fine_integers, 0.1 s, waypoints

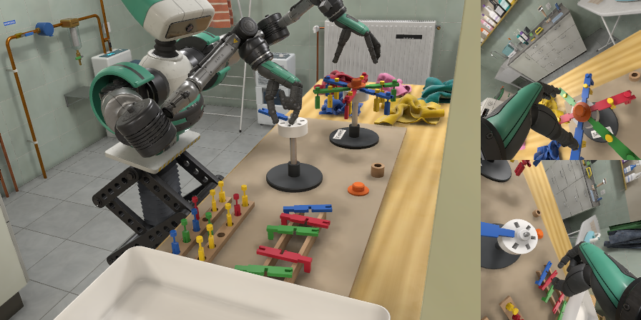R 487 -155 230, 7 -38 -92, 93 36 -8, 12, tips 15 28 124, 15 66 126, 6 44 74, -10 40 66, -22 39 60. L 562 274 266, 0 -1 -100, -98 -18 0, 96, tips 15 12 123, 21 -106 124, 4 -106 125, -13 -107 122, -28 -104 102. Base. Camera 851 -1135 640, -40 80 -44, 91 42 -7
48693,-15452,22954,15936,23528,-4061,1158,1466,2813,12411,1535,6578,12555,612,4365,7438,-1005,4001,6602,-2160,3866,5976,56204,27423,26633,24080,-20118,98,9600,1510,1200,12309,2107,-10566,12424,399,-10620,12530,-1252,-10689,12154,-2812,-10440,10220,0,0,0

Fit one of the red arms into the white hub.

51111,-19893,21806,19592,21511,-4017,1260,1482,2887,12467,1517,6553,12547,611,4370,7358,-1011,4000,6615,-2083,3881,5828,56238,27461,26660,23995,-20240,88,9600,1510,1200,12309,2107,-10566,12423,399,-10620,12530,-1252,-10689,12154,-2812,-10440,10220,93,-80,2
